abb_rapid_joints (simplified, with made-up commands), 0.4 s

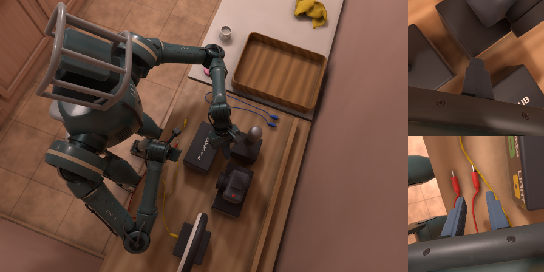R joints 58 28 -65 137 -109 95 11, 271 -15 72, 2 35 -94, 100 -5 0, 30. L joints 66 33 -63 111 -117 77 21, 491 30 108, 37 -43 -82, -75 -66 0, 0. Torso joints 310. Base. Camera 450 -290 1171, -6 32 -94, 94 34 5
T_ROB_R: MoveAbsJ [58.0,28.3,-65.2,137.2,-108.6,95.5,11.1], v10, fine, tool0;
T_ROB_R: g_MoveTo 29.7;
T_ROB_L: MoveAbsJ [66.3,32.6,-62.6,110.7,-117.1,77.2,20.9], v10, fine, tool0;
T_ROB_L: g_MoveTo 0.0;
Set_torso [309.7];
Set_base [0.0,0.0,0.0];

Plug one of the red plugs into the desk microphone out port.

T_ROB_R: MoveAbsJ [56.5,26.0,-68.3,135.0,-113.0,94.3,11.4], v50, fine, tool0;
